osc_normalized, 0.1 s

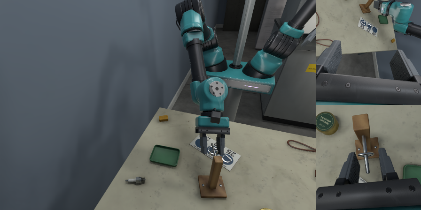R 846 24 129, 69 25 -68, 42 -90 9, 39. L 473 269 338, 76 -40 -52, -19 -89 41, 94. Camera 1189 54 563, -68 -41 -61, -46 88 -8

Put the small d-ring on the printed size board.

[0.000, 0.000, 0.000, 0.000, 0.000, 0.000, 1.00, 0.000, 0.000, 0.000, 0.000, 0.000, 0.000, -1.00]
